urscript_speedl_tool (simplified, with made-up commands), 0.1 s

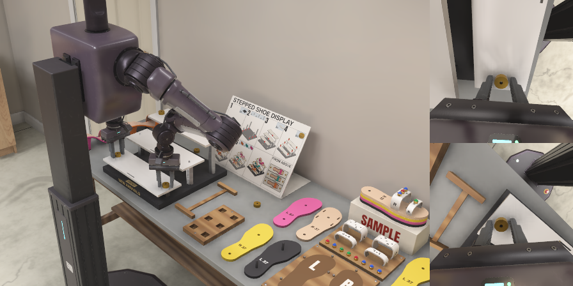R -179 1027 1575, 0 100 0, -100 0 3, 35. L -400 1027 1806, 0 100 0, -72 0 -70, 35. Base. Camera 1106, 0 48 88, 100 -1 0

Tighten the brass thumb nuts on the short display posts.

right: speedl(in_tool([0.002, 0.001, -0.004, 0.00, 0.00, -2.00]), a=5)
right: rq_move(173)
left: speedl(in_tool([0.001, 0.005, -0.002, -0.01, 0.01, -1.94]), a=5)
left: rq_move(173)
set_base([0.000, 0.000, 0.00])
